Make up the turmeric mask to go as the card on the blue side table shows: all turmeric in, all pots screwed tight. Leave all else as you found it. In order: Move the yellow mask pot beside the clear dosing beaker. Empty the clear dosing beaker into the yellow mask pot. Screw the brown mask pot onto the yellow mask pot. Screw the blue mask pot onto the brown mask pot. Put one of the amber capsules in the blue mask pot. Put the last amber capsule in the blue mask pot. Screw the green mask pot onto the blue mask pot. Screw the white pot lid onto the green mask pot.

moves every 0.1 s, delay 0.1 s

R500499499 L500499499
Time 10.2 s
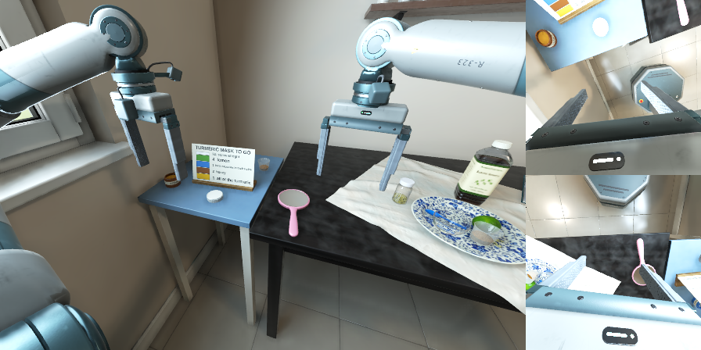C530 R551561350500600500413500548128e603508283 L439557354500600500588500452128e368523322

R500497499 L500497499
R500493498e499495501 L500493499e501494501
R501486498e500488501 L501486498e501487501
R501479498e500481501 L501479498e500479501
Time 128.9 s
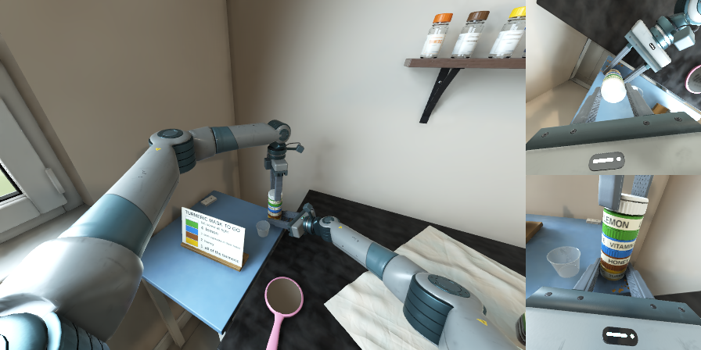C530 R511650416429534562566500575057e583599296 L513620414500600499510499400057e442549366

L500502499501567500500e503504501
L500502499500567500500
L500502499500567500500
L500502499500567500500e502505500
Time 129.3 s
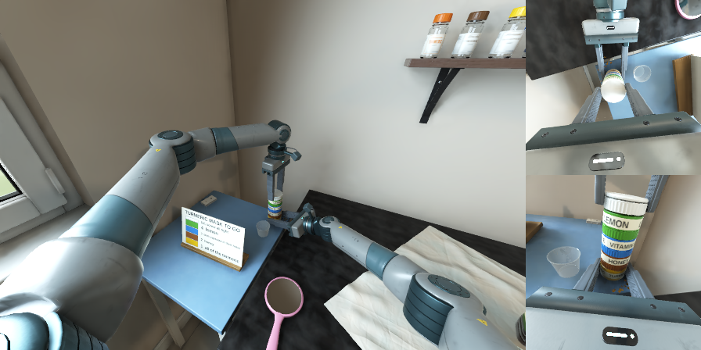C530 R511650416429534562566500575057e582600296 L513620414500600500427500432057e442551366

L500502499500567499500
L500502499500567499500
L500502499500567500500e503502500
L501502498500567500500
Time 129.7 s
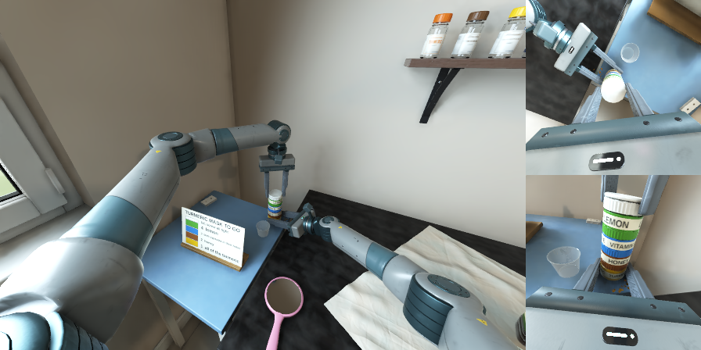C530 R511650416430534562566500575057e583599296 L513620414500600500400500507057e442552367

L501502498500563500500
L500502499500544500500
hold
L500501499500507499500
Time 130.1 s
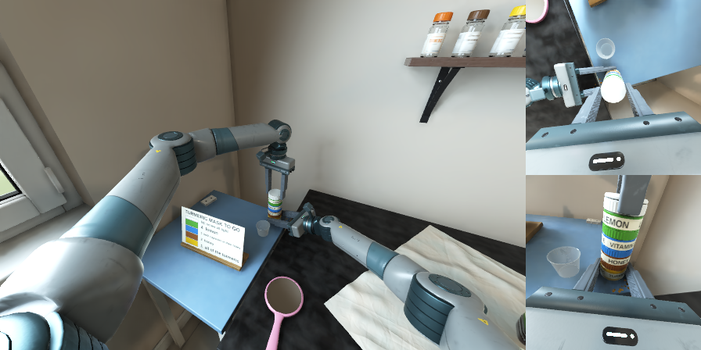C530 R511649416429534562566500575057e583599296 L513620414500600500424499565057e442551366

hold
L500501498500501500500
L500502498500501500511
hold
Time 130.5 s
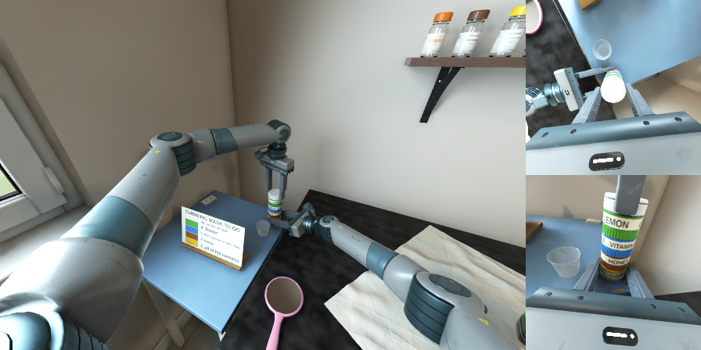C530 R511649416430534562566500575057e583599296 L513620414500600500428500569057e442552366

L500500499
hold
L500498499500497500500
L500498499500482500500
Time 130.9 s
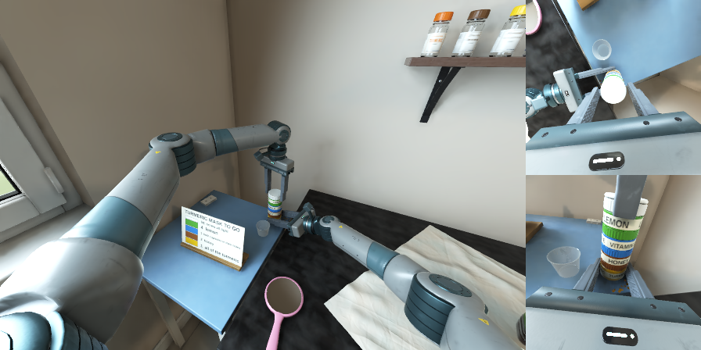C530 R511649415429534562566500575057e583599296 L513621414500600500428500570068e442552366

L501497498500465500500e504497500
L501498498500454500500
L501498498500450500500
L500499499500449500500
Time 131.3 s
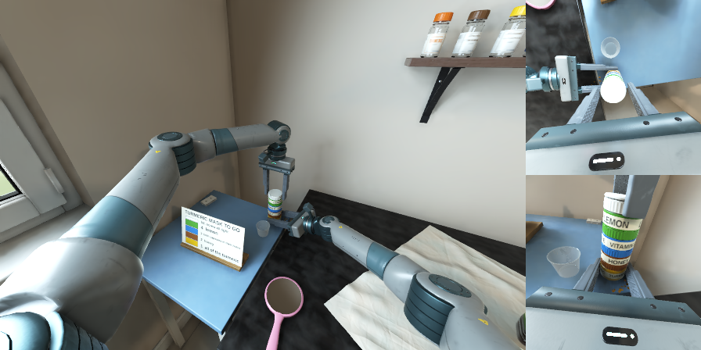C530 R511650415429534562566500575057e583599296 L513621414500600500406500534068e442551366

L500498499500452500500
L500498499500466500500
hold
hold
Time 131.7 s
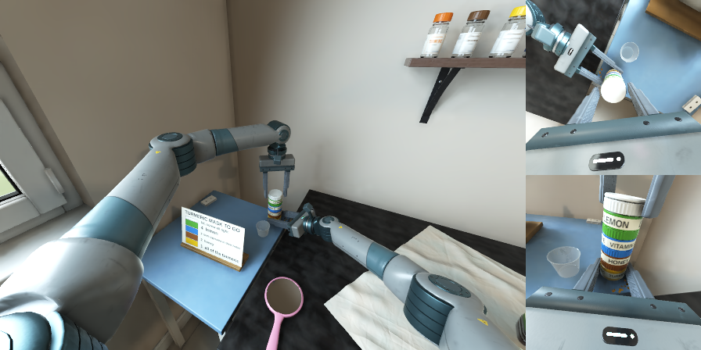C530 R511650415429534562566500575057e583599296 L513621414500600500401500486068e442552366

hold
hold
L500499498500500500460
L500499498500500500460
L500499498500500500460
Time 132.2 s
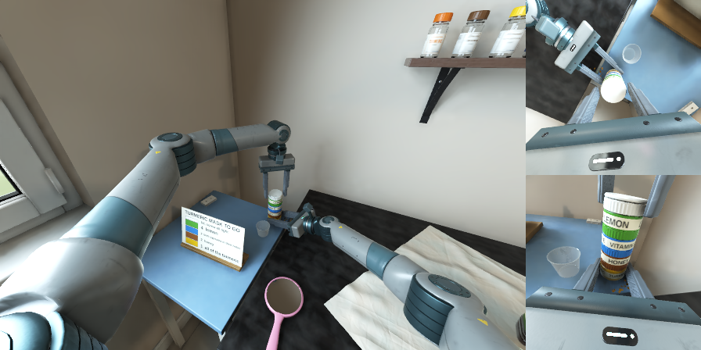C530 R511650415429534562566500575057e583599296 L513621414500600500402500481056e442552366

L500499499500500500490e506498501
L500499499500500500490
L500499499500500500490
L500499499501507500500
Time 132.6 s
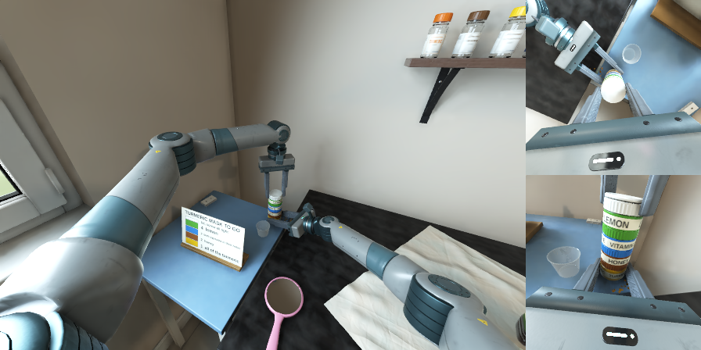C530 R511650415429534562566500575057e583599296 L513621414500600500402500481056e442551366

L500499499501520500500
L500500499500531500500
L501500499500537500500
L501500499500538500500
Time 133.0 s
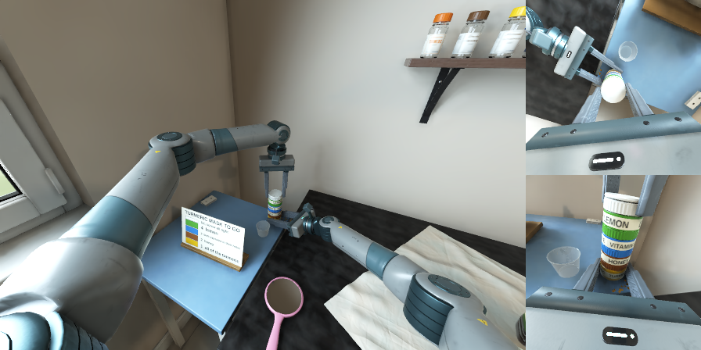C530 R511650416430535562566500575057e583599296 L513621414500600499400501507056e442552366

L501500498501539500500e503499500
L500500498501539500500
L500500498500539500500
L500500498500534500500
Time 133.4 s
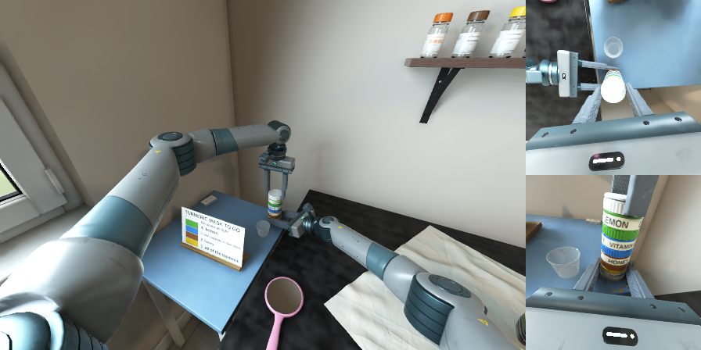C530 R511650416431534564568500573057e583599296 L513620414500600500410500544056e442551366

L500500499500523500490
L500500498500512500490
L500500498500505500490
hold
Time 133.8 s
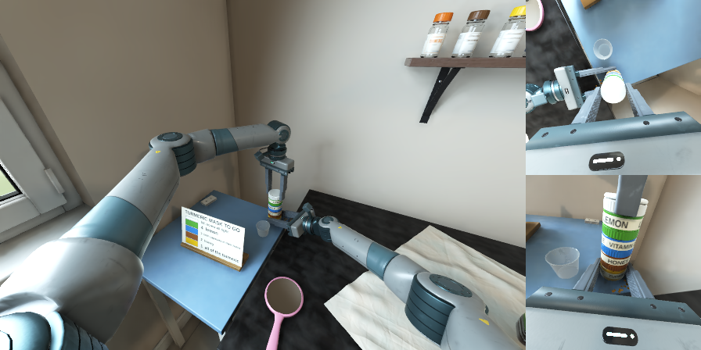C530 R511650416430534563567500574057e583599296 L513621414500600500426500568057e442552366

hold
hold
hold
R500498497500499500517 L500499499500501500520
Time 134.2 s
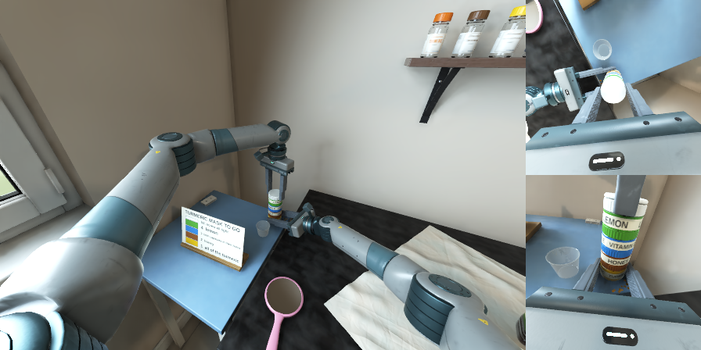C530 R511650416430535563567500574057e583599296 L513621414500600500427500569056e442552366

hold
R500498498
hold
hold
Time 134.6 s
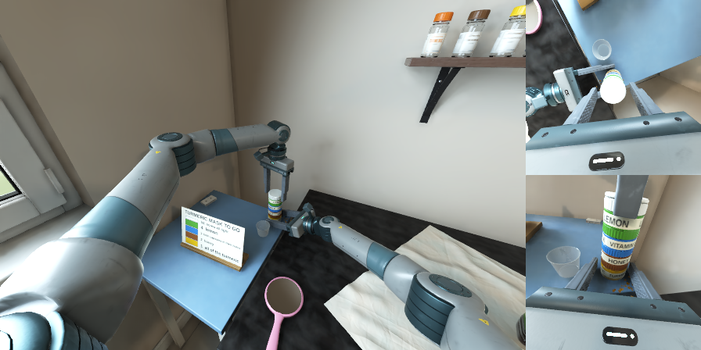C530 R511650415430535562566500575074e583599296 L513621414500600500428500569076e442552366

hold
L500492498
L500478498
L501463498
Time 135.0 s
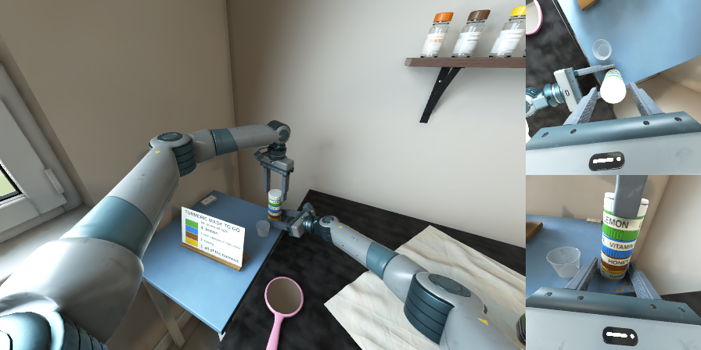C530 R511650415430535562566500575074e583599296 L513620414500600500428500569076e442552366

L501453499
R505494494 L501451498e508476498
R514489486 L500453499
R524482479 L500464498
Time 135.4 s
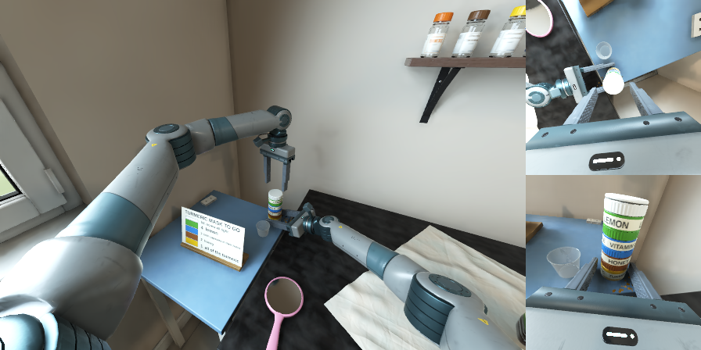C530 R511650415429535562566500575074e584599296 L513606414501600500428501569076e442545366

R529478473 L501479498
R530477473
R528478473
R521483479
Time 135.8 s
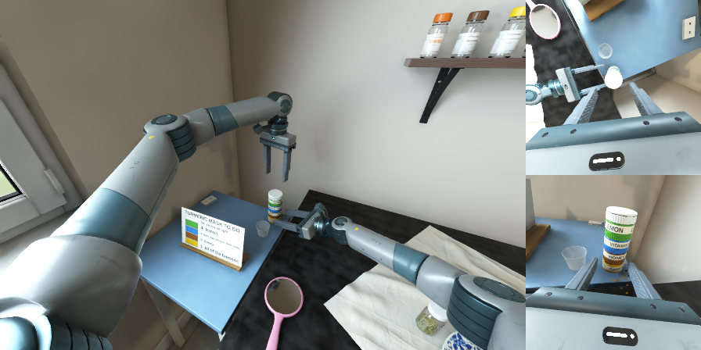C530 R522642406430535562567500575074e605592289 L513597414500600500428500569076e443540365

R513489487
hold
hold
hold
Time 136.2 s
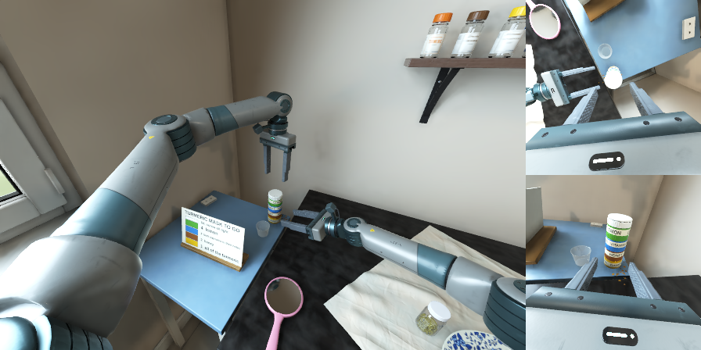C530 R526639402430535562566500575074e610590287 L513597414500600500428500569076e443541365

hold
R493506505 L501509498500484500500
R485513511 L501521498500468500500
R479519516 L500533499500454501500e501514501
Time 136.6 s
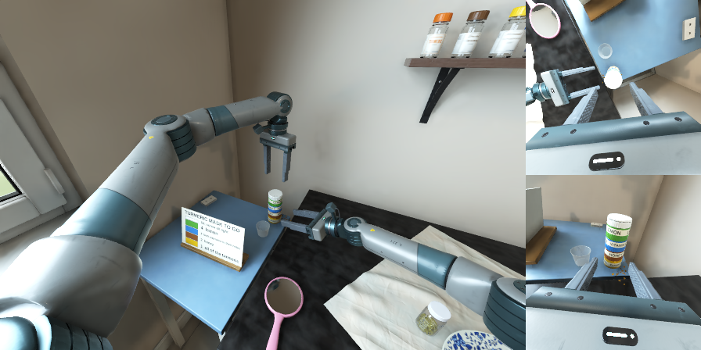C530 R525640404429535562566500575074e606592289 L513599414500600500421501562076e443542366

R477519518 L499537499500449501500
R478514518 L500536498500451500500
R479511517 L501533498501457500500
R480508516 L501529498501472500500
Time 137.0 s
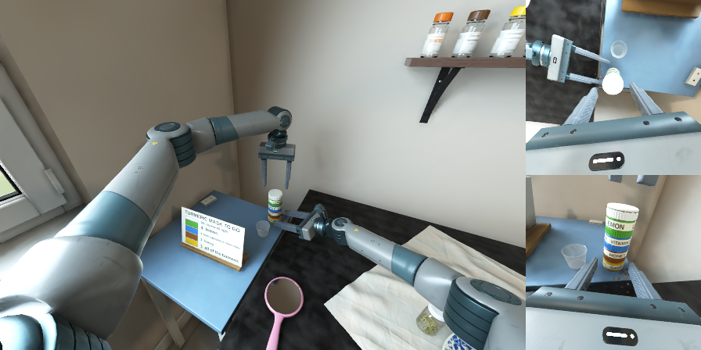C530 R517647410429535562566501575074e593598293 L513612414500600500400500507076e442548366

R481508514 L500525498500486500500
R488505510 L500516498
hold
hold
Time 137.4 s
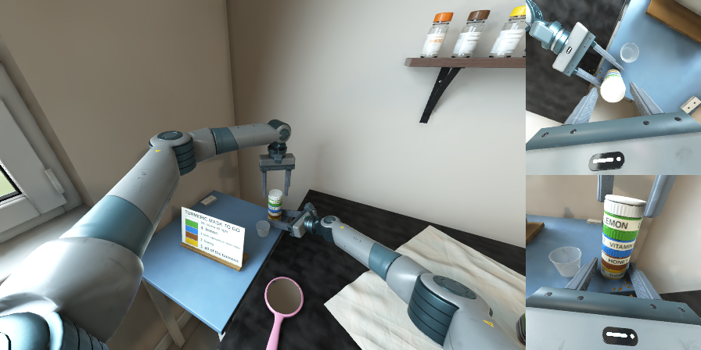C530 R511650415429535562566500575074e583600296 L513621414500600499401500488076e442551366

R501498498
hold
R500498498501500500460 L500499499500500500460
R500498498501500500460 L500499499500500500460
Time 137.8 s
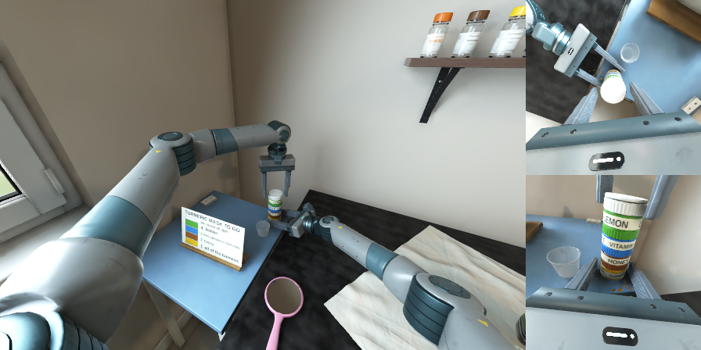C530 R511650415429535562566500575073e583600296 L513621414500600500401500488074e442551366

R500498498500500500460 L500499499501500500460
R500498498500500500490 L500499499501500500490
R500498498500500500490 L500499499500500500490
R500498498500500500490 L500499499500500500490
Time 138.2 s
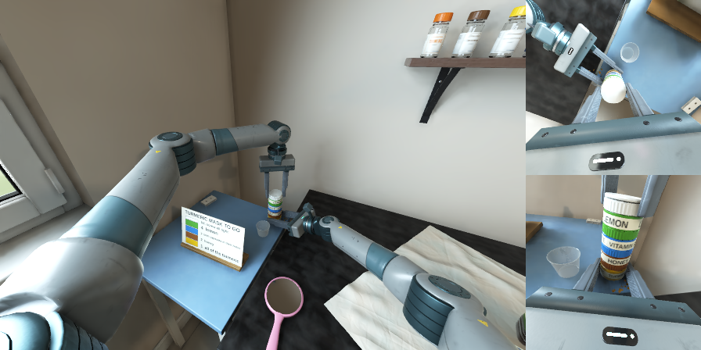C530 R511650415429534562566500575057e583600296 L513621414500600500401500488057e442551366

hold
hold
L500499499500502500500
L500499499500512500500
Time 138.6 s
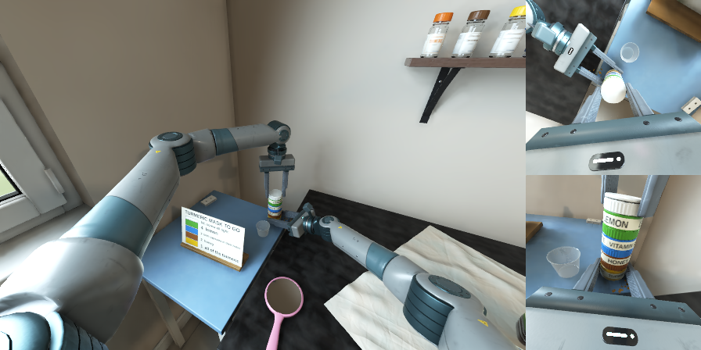C530 R511650415430535562566500575057e583600296 L513621414500600500401500488057e442551366

L501499499501524500500e504498500
L501499498501534500500
L501499498500537500500
L500499498500539500500
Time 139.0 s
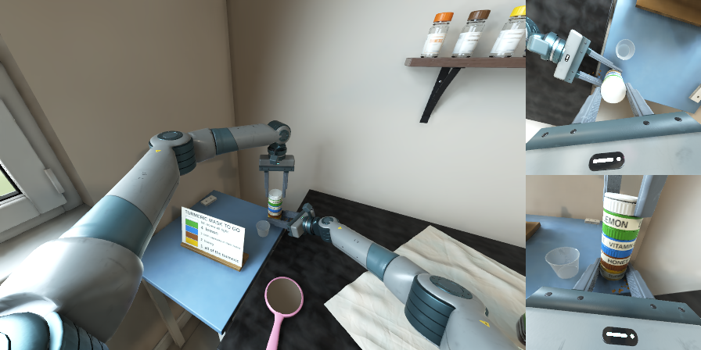C530 R511650416431534564568500573057e584600295 L513621414500600500400500509057e442551366

L500499498500540500490
R499498497 L500499498500539500490
L500499498500537500490
L500499498500527500490
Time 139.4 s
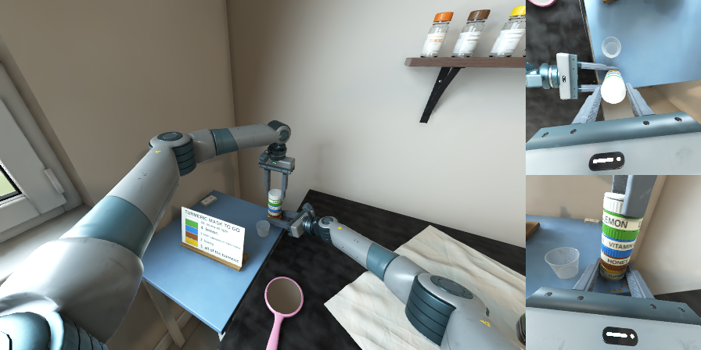C530 R511650416431535564568500573057e584600295 L513621414500600500414500550057e442552366

L501499498500516500490
hold
hold
hold
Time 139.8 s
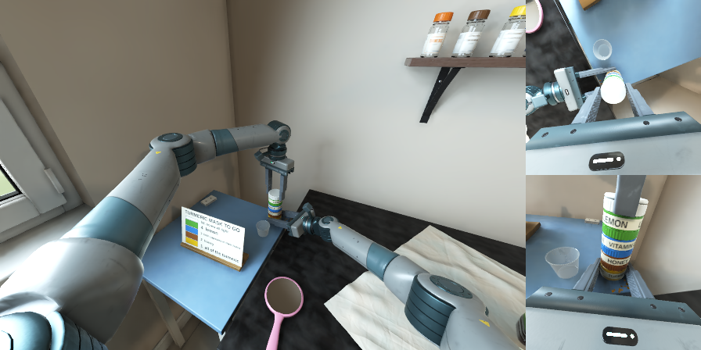C530 R511650416430535563567500574057e583600296 L513621414500600500427500569057e442552366

L500499499
hold
hold
hold
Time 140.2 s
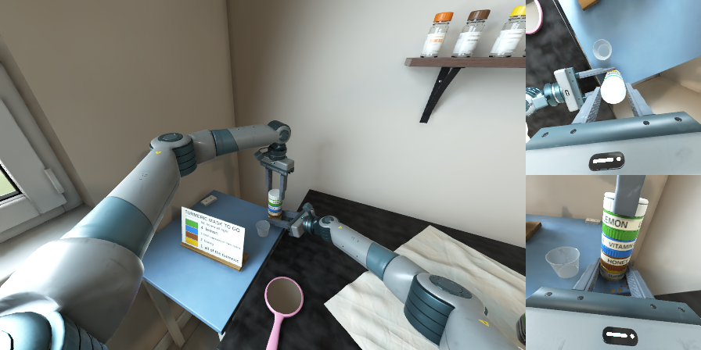C530 R511650416430535563567500574057e583600296 L513621414500600500428500569057e442552366

hold
R499498497
hold
hold
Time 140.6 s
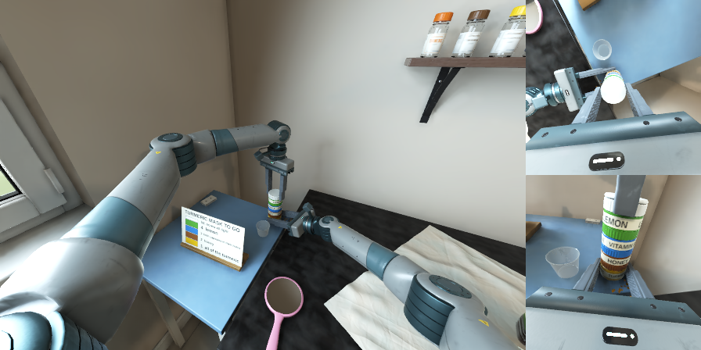C530 R511650416430535563567500574057e583600296 L513621414500600500428500569057e442552366

R500498496501499500517 L501499498501501500519
Le503497500
hold
L500498499500500500500
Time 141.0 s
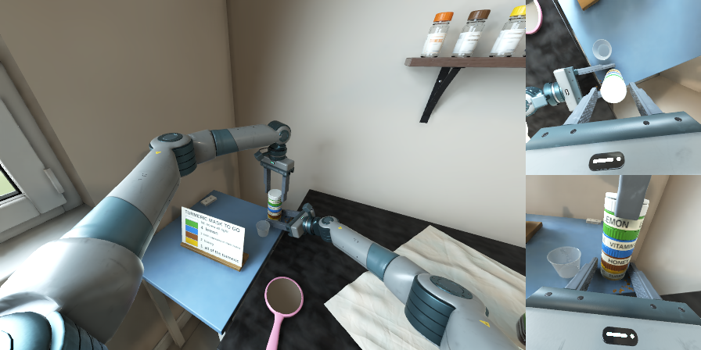C530 R511650415430534562566500575074e583600295 L513621414500600500428500569076e442551366

R500498499
L500499499
L500497498
L500485498
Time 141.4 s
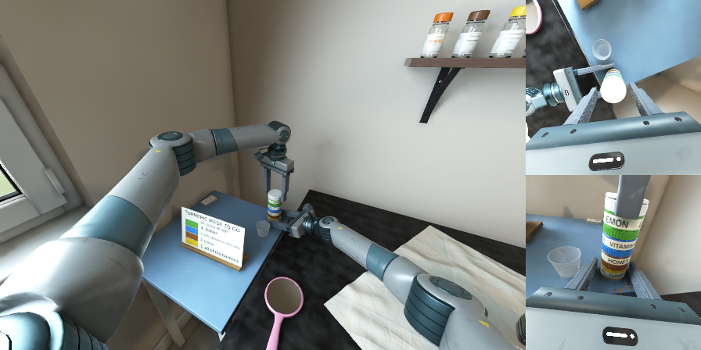C530 R511650415430534562566500575074e583600295 L513621414500600500428500569076e442551366

L500470498
L500457499
R502496497 L501451499
R510491490 L501452498
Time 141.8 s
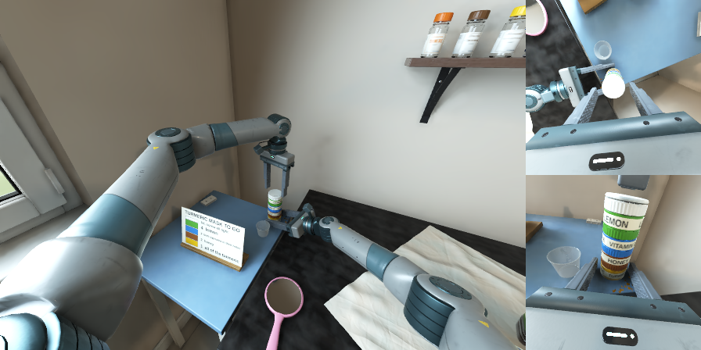C530 R511650415430534562566500575074e583600295 L513611414500600500428500569076e442546366

R519485482e535488493 L501457498
R527480475 L501471498
R530477472
R529478473
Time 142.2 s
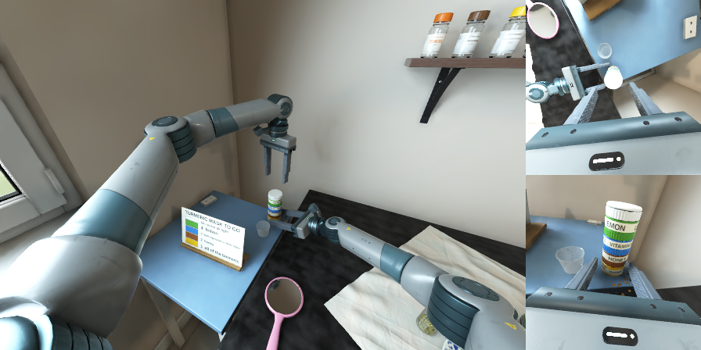C530 R516646411430534563567499575074e594596293 L513598414500600500428500569076e443541365

R526480476 L499499499
R517486483
hold
hold
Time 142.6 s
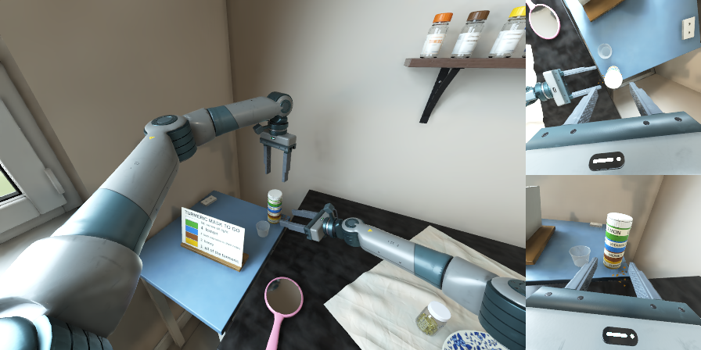C530 R526640403430534563567499575074e609590287 L513598414500600500428500569076e443541365

hold
hold
hold
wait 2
R501499500
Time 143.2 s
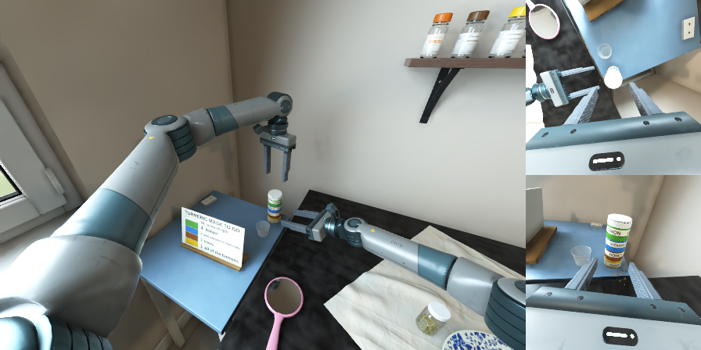C530 R526639402430534562566500575074e610590287 L513598414500600500428500569076e443541365

hold
hold
hold
hold
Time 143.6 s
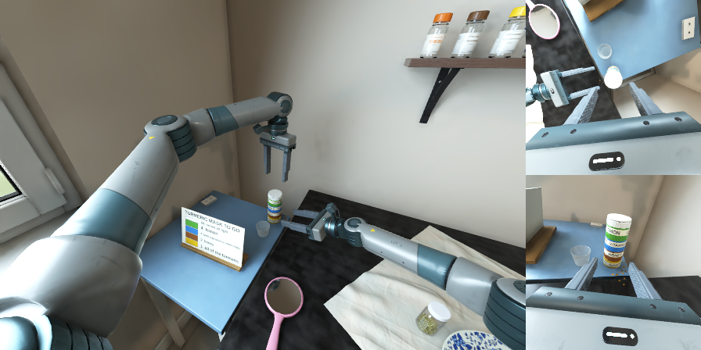C530 R526639402430534562566500575074e609590287 L513598414500600500428500569076e443541365

hold
hold
hold
hold
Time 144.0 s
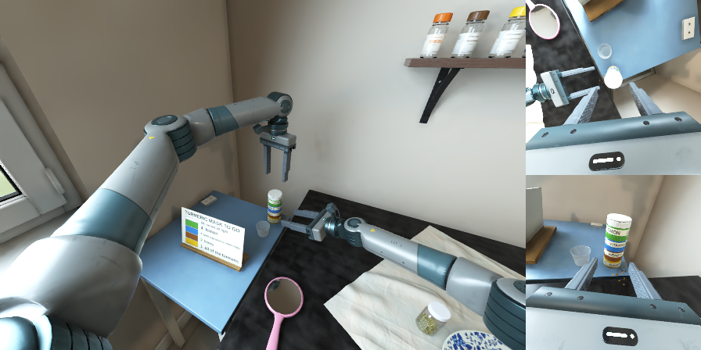C530 R526639402430534562566500575074e609590287 L513598414500600500428500569076e443541365

hold
hold
hold
hold
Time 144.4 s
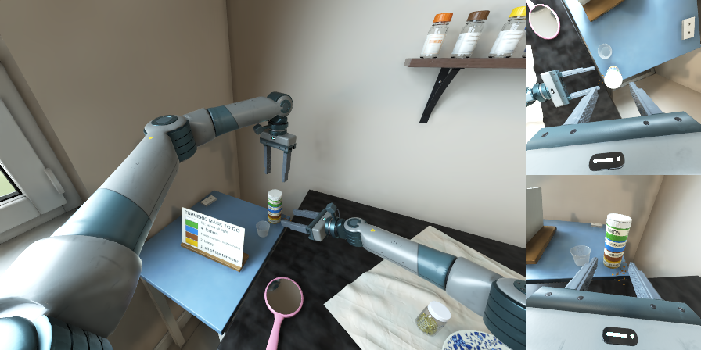C530 R526639402430534562566500575074e609590287 L513598414500600500428500569076e443541365

done
